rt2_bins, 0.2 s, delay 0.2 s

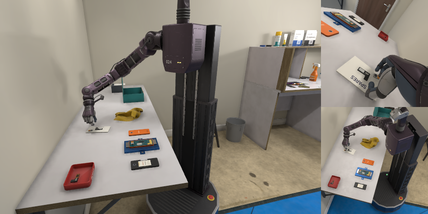R 358 -412 796, -11 12 -99, 71 70 0, 19, tips 14 17 90, 14 62 92, 5 36 62, -8 34 56, -18 33 50. Base. Camera 858 509 1257, -73 -59 -34, -63 78 -1

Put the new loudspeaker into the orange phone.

0 129 133 118 128 128 128 194 128 128 128 128 128 128 128 128 128 128 128 128 128 128 128 128 128 128
